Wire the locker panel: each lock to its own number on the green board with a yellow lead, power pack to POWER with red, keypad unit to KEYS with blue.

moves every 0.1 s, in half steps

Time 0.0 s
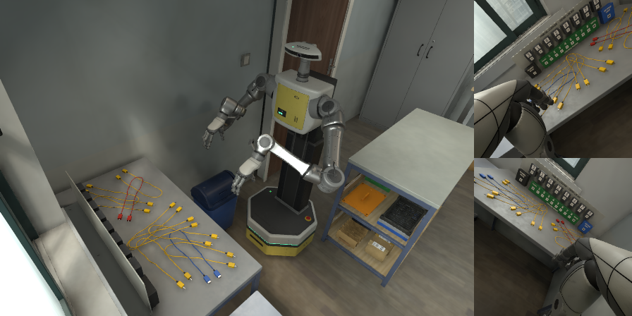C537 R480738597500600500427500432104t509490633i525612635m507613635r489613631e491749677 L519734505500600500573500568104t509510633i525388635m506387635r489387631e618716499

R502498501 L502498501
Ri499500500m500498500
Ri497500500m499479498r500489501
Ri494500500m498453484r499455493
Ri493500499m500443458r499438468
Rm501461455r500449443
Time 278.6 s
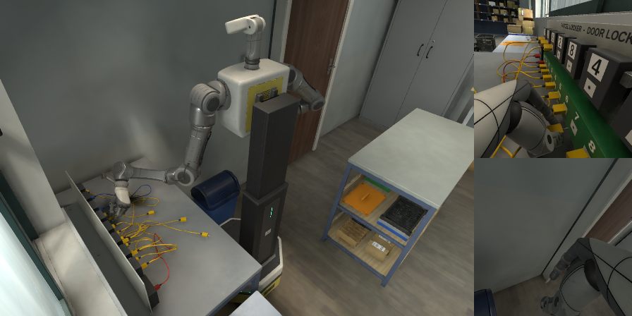C537 R536754665483599502514500599017t515527634i517575635m507547581r489544571e627691650 L364772481456578455429500570004t516464634i517436635m507451567r489453560e453728516

Lt502480493i504520492
Lt501487496i502514495
Lt501487496
Lt501486496
Lt502485495
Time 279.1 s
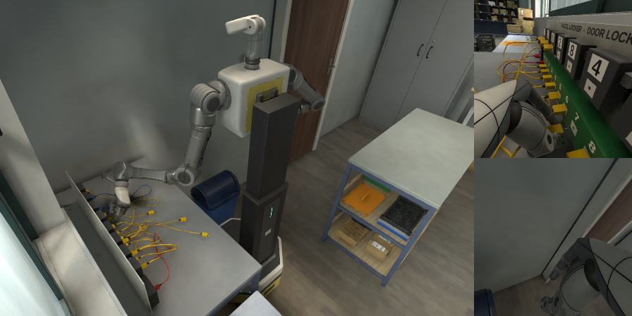C537 R536754665483599502514500599017t515527634i517575635m507547581r489544571e627691650 L364772481456578455429500570005t516465634i517436635m507451567r489453560e453728516

Lt502485495
L498498495503500499500t502485495
L493498491503502497500t501485495
L491498490t502485495
L493498491503502499500t502485495
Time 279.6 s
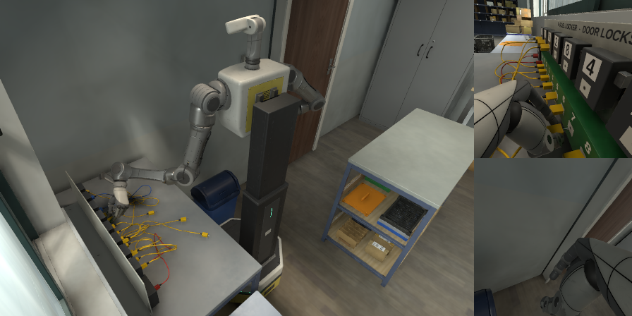C537 R536754665483599502514500599017t515527634i517575635m507547581r489544571e627691650 L363772480456579457430500571005t516465634i517436635m507451567r489453560e452728515

L494498493t502485495
L496498494t502485495
Lt502485495
Lt501485495
Lt501485495
Lt501485495
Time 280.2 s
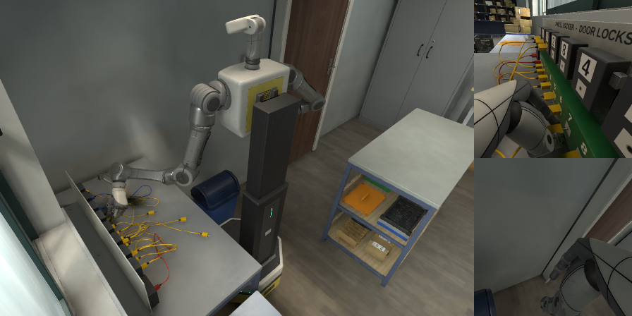C537 R536754665483599502514500599017t515527634i517575635m507547581r489544571e627691650 L362772479456579458430500571005t516465634i517436635m507451567r489453560e451727514

hold
L498500495t502484495
L493500491t502484495
L488500487t502484495i503516495
L486502486t502480493i503519493
L486504486t503476491i504523490e487496510
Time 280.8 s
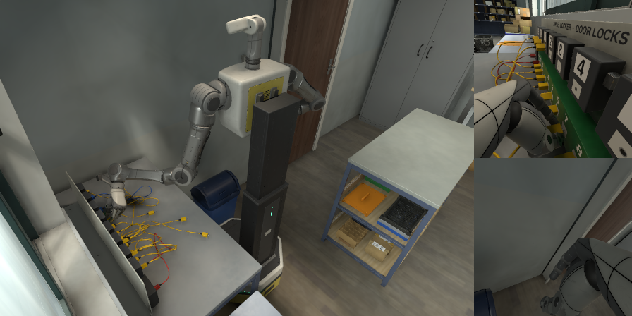C537 R536754665483599502514500599017t515527634i517575635m507547581r489544571e627691650 L361772478456579457430500571005t516464634i517436635m507451567r489453560e449727514

L483502483t503473489i505526488e486496514
Lt504470487i506529486e488498508
L486504486t504467485i506532484
L491502490t504466485
L499498497t504467485i507533483
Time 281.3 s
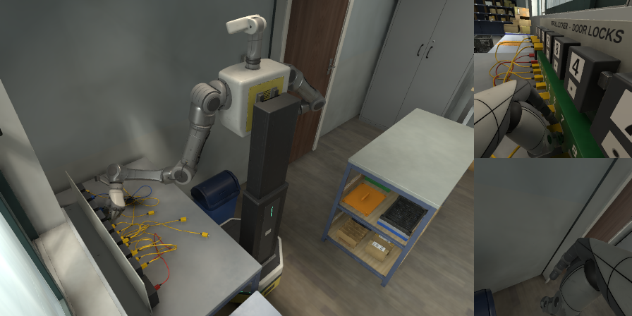C537 R536754666483599502514500599017t515527634i517575635m507547581r489544571e627691650 L360772477457580458430500571004t516463633i517436635m507451567r489453560e448727516

L499498497499500502500t504467484
Lt504466484
Lt504466485
Lt504467485
Lt504469487i506530486
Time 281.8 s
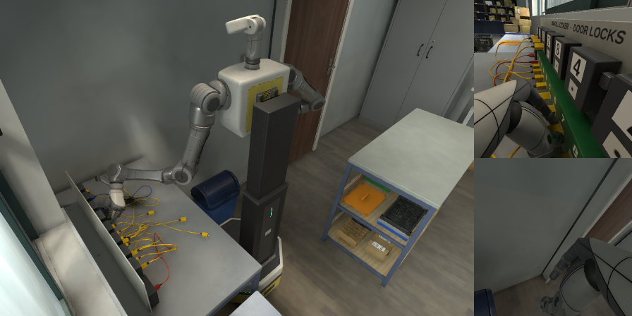C537 R536754665483599502514500599017t515527634i517575635m507547581r489544571e627691650 L360772477456579457430500571004t516463634i517436635m507451567r489453560e449727516

R498496499500494500500 L499498497t501486495i502514495
R496492505501486503500 L502498501t500500499i500499500
R492490510500476504500 Lt500501500
R490488513500470506500
R490486515500466506500 L512482509500502500500t500501500i500500499
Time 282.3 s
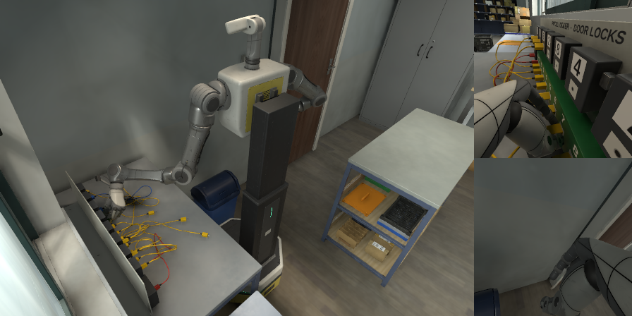C537 R534752667481598500499500600017t515527634i517575635m507547581r489544571e629684654 L360772477456579457430500571007t516466634i517434635m507451567r489453560e449727517

R489484517500464506500e516436536 L522460520500504500500t500501500i500499500
R489484517499464508500e511434537 L530460527501514498500t499505500i500495500m500500502r500501502
R489484517499464508500 L531476530504528495500t499507500i500493500r500503506
R488486514497464507500 L531488530505536493500m500502507r500503507
R488484514497464507500 L530494527504540495500i499497500m499500506r500502507
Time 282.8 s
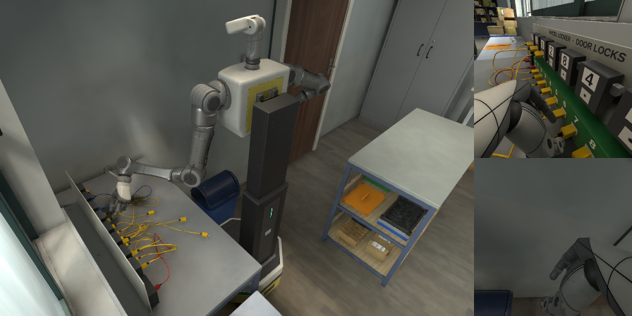C537 R531749671477597492467500595017t515527634i517575635m507547581r489544571e632669662 L366765485452581467444500583016t515472634i517427635m507452571r489456565e461730515

R487484516497464507500 L527496528502540494500t500501501m499500507r500501505
R486484518498464506500 L526496527502540494500m500500506r500500504e562498469
R486484518498466506500 L526496527503540493500m500501504e557496465
R484484517495466507500 L526494527503540493500m500500502r500500501e553492452
R485484516495464507500 L526494527503538493500m500500502e545486432
